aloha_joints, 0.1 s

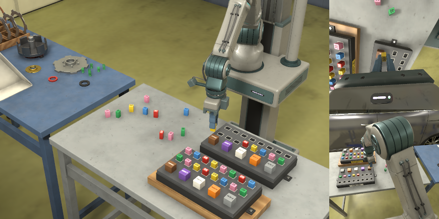R joints -27 33 -11 97 8 50 86, 563 170 111, 0 0 -100, -96 -27 0, 12. Torso joints 426. Camera 1736 888 1107, -65 -51 -57, -62 78 0
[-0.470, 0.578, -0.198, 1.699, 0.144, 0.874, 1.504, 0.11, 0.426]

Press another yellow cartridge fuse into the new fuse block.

[-0.604, 0.571, -0.240, 1.719, 0.178, 0.874, 1.779, 0.00, 0.426]
